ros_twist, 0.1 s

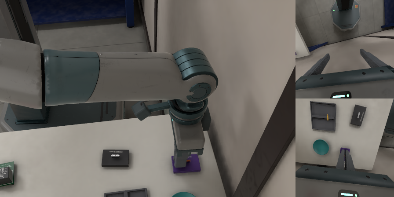R 442 -635 25, 0 -4 -100, -5 100 -4, 4. L 434 -84 314, 0 0 -100, 0 100 0, 128. Camera 360 -995 684, 2 63 -78, 100 -3 0

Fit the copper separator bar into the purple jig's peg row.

right_twist: {linear: {x: 0.000, y: -0.008, z: -0.003}, angular: {x: 0.00, y: 0.00, z: 0.00}}
right_gripper: {position: 0.014}
left_twist: {linear: {x: 0.000, y: 0.000, z: 0.000}, angular: {x: 0.00, y: 0.00, z: 0.00}}
left_gripper: {position: 0.128}
